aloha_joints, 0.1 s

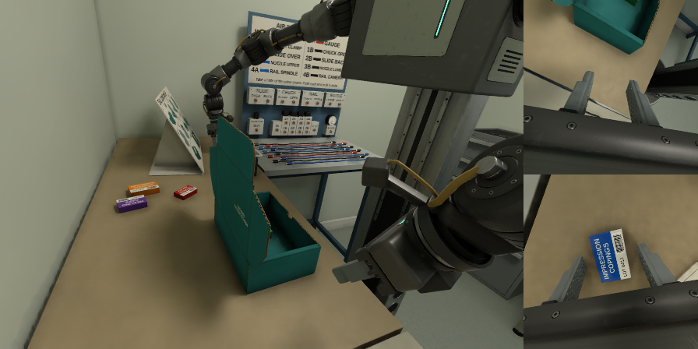R joints 57 64 -100 59 -58 17 -43, 354 -610 25, -16 19 -97, 77 64 0, 70. L joints 78 58 -111 107 -37 11 58, 440 268 156, -1 -57 -82, -97 -19 14, 45. Torso joints 930. Base. Camera 690 432 394, -43 -80 -41, -90 43 10
[1.368, 1.018, -1.935, 1.861, -0.653, 0.191, 1.021, 0.41, 0.990, 1.117, -1.748, 1.031, -1.005, 0.302, -0.742, 0.63, 0.930, 0.000, 0.000, 0.000]

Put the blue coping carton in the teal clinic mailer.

[1.368, 1.020, -1.935, 1.863, -0.652, 0.190, 1.020, 0.41, 0.970, 1.102, -1.749, 1.006, -0.982, 0.312, -0.752, 0.33, 0.930, 0.000, 0.000, 0.000]
